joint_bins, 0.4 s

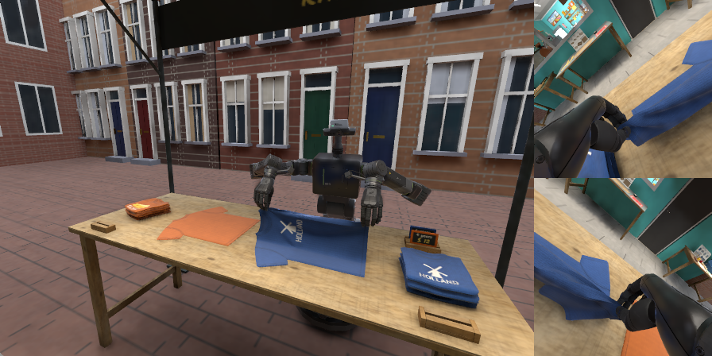R joints 98 42 -70 89 -118 82 -136, 631 -219 158, 0 0 -100, 100 0 0, 0, tips 17 44 121, 20 60 126, 5 59 125, -13 53 122, -28 55 109. L joints 90 38 -57 89 55 -89 40, 631 212 159, 0 0 -100, -100 0 0, 0, tips 19 -47 121, 21 -61 126, 5 -56 124, -13 -53 122, -27 -55 109. Torso joints 185. Base. Camera 1614 242 545, -88 -41 -22, -42 91 0

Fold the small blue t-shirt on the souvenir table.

119 141 126 155 123 127 143 0 128 128 128 128 128 128 128 128 128 128 128 128 128 128 128 117 142 125 156 128 129 143 0 128 128 128 128 128 128 128 128 128 128 128 128 128 128 128 128 128 128 128
